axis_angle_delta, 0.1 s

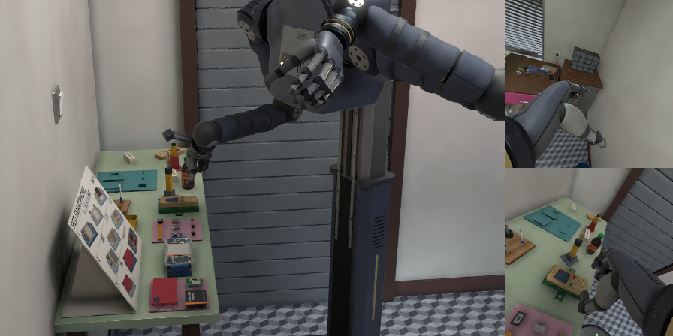R 221 -386 100, 14 -16 -98, -45 -89 8, 34, tips 16 14 109, 15 81 109, 6 44 74, -10 40 66, -22 39 60. L 444 411 585, 81 -19 -55, -25 -97 -2, 96, tips 15 12 123, 21 -106 124, 4 -106 125, -13 -107 122, -28 -104 102. Base. Camera 1118 1365 872, -51 -79 -35, -84 54 0

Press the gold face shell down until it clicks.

right position: -0.9 0.8 1.8; rotation: -0.67 -0.75 0.00 6.0; gripper: 3.3; thumb: 0.0 0.1 0.0; index: 0.1 -0.1 -0.1; middle: 0.0 0.0 0.0; ring: 0.0 0.0 0.0; little: 0.0 0.0 0.0
left position: 0.1 -0.2 0.0; rotation: 0.64 0.65 -0.41 0.1
